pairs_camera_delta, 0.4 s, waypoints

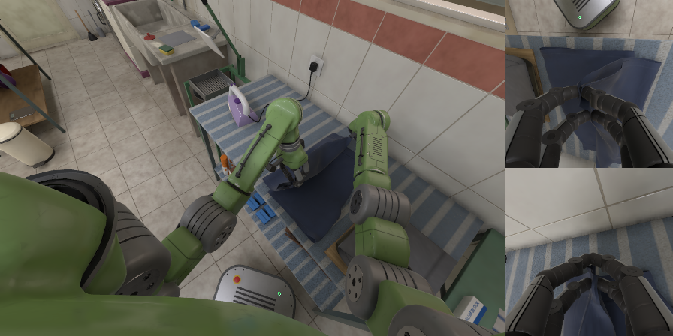R 466 -162 841, 33 -8 94, 55 82 -13, 0, tips 18 -2 146, 18 6 148, -18 15 145, -18 -2 146. L 144 29 640, 26 62 74, -57 -51 64, 0, tips 18 -3 144, 18 -19 144, -18 -3 146, -18 11 146. Base. Camera 1546, 0 -55 -83

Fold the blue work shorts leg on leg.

R: position x=+10 y=+19 z=+3 rotation rx=-0.9 ry=+0.9 rz=-0.7 thumb thumb_x=+0 thumb_y=+30 thumb_z=-21 index index_x=+0 index_y=-45 index_z=-36 middle middle_x=+0 middle_y=-41 middle_z=-26 ring ring_x=+0 ring_y=+38 ring_z=-32 | L: position x=+23 y=+40 z=+0 rotation rx=-3.7 ry=+0.6 rz=+0.5 thumb thumb_x=+0 thumb_y=-23 thumb_z=-18 index index_x=+0 index_y=+38 index_z=-21 middle middle_x=+0 middle_y=+40 middle_z=-32 ring ring_x=+0 ring_y=-42 ring_z=-30 | base forward=+0 left=+0 turn_left=+0.0
